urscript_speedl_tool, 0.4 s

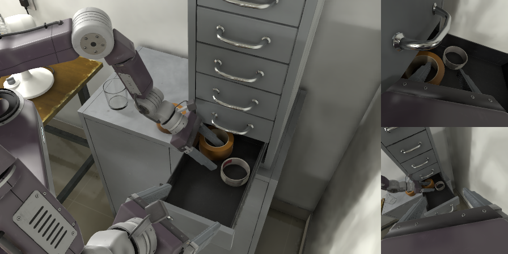R -6 591 325, 50 58 65, 76 6 -64, 110. L 73 838 646, 73 65 -22, -29 0 -96, 78. Camera 871, 0 74 67, 100 0 0

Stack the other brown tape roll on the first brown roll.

speedl(in_tool([0.000, 0.000, -0.001, 0.00, 0.00, 0.00]), a=5) # right
rq_move(0) # right
speedl(in_tool([0.000, 0.001, 0.000, 0.00, 0.00, 0.00]), a=5) # left
rq_move(166) # left
